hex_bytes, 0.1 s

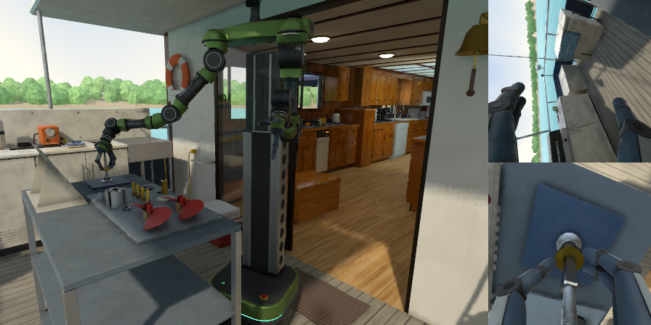R -780 356 1638, -1 100 2, 43 -1 90, 38, tips 0 -29 145, 12 27 147, -12 26 146. L 104 125 1078, -26 37 -89, 11 93 35, 126, tips 0 75 145, 12 -74 147, -12 -74 147. Base. Camera 456, 0 20 98, 100 0 0

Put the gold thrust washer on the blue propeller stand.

800800800800800800A5A8007E780080081F800800826801800800800800800800000800800800800800800800800800800800800
